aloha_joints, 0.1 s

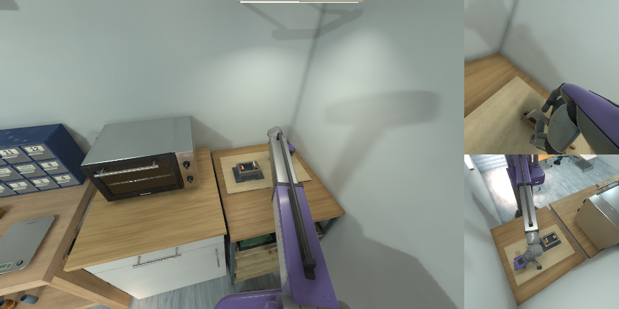R joints 10 86 302 -36 -77 79, 846 -249 44, 0 0 -100, 12 -99 0, 4, tips 18 31 104, 18 64 105, 7 37 87, -9 32 78, -18 32 70. Torso joints 649. Base. Camera 41 163 787, 75 -6 -66, -8 -100 0
[0.181, 1.502, 0.302, -0.634, -1.336, 1.372, 0.04, 0.018, 0.031, 0.104, 0.018, 0.064, 0.105, 0.007, 0.037, 0.087, -0.009, 0.032, 0.078, -0.018, 0.032, 0.070, 0.649, 0.000, 0.000, 0.000]

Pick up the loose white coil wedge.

[0.181, 1.502, 0.302, -0.634, -1.336, 1.372, 0.03, 0.018, 0.031, 0.104, 0.018, 0.062, 0.105, 0.006, 0.036, 0.087, -0.009, 0.031, 0.078, -0.018, 0.032, 0.070, 0.649, 0.000, 0.000, 0.000]
